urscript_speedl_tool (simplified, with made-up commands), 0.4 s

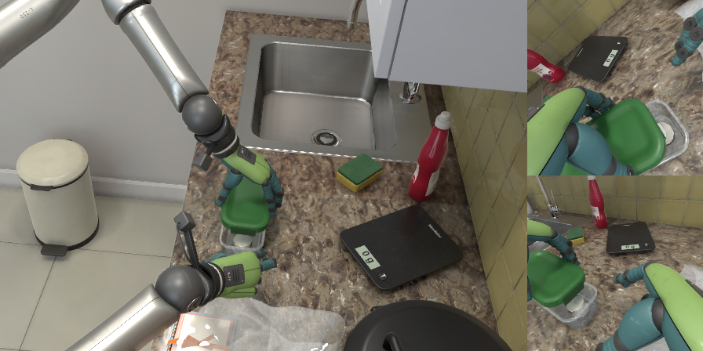R 3 920 743, -9 73 68, 98 -4 18, 96, tips 15 -12 123, 24 102 126, 6 106 125, -10 40 66, -22 39 59. L 23 922 890, -6 100 -4, -99 -5 10, 93, tips 15 8 124, 21 -101 126, 4 -100 126, -13 -100 123, -28 -106 101. Camera 1024, 4 69 73, 100 -6 0

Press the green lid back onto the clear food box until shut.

right: speedl(in_tool([-0.015, -0.005, -0.006, -0.06, 0.23, 0.16]), a=5)
right: rq_move(0)
right: set_thumb([0.000, 0.000, 0.000])
right: set_index([0.000, 0.000, 0.000])
right: set_middle([0.000, 0.000, 0.000])
right: set_ring([0.000, 0.000, 0.000])
right: set_little([0.000, 0.000, 0.000])
left: speedl(in_tool([0.081, -0.005, 0.013, -0.02, -0.03, 0.01]), a=5)
left: rq_move(46)
left: set_thumb([-0.003, 0.002, 0.000])
left: set_index([0.000, -0.002, 0.000])
left: set_middle([0.000, 0.000, 0.000])
left: set_ring([0.000, 0.000, 0.000])
left: set_little([0.000, 0.000, 0.000])
